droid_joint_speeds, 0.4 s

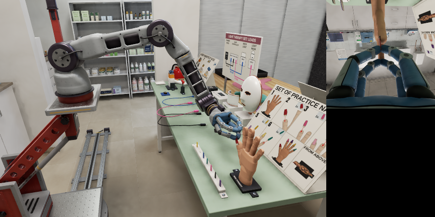R joints 13 73 80 -104 74 64, 825 -387 164, 11 -98 -14, 99 11 1, 0, tips 18 -5 144, 18 6 146, -18 4 145, -18 -4 145. Torso joints 552. Base. Camera 427 -1014 577, 17 90 -40, 98 -20 -3

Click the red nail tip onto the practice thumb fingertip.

[0.00, 0.00, 0.00, 0.00, 0.00, 0.00, 1.00, 0.000, 0.000, 0.000, 0.000, 0.000, 0.000, 0.000, 0.000, 0.000, 0.000, 0.000, 0.000, 0.000, 0.000, 0.000, 0.000]
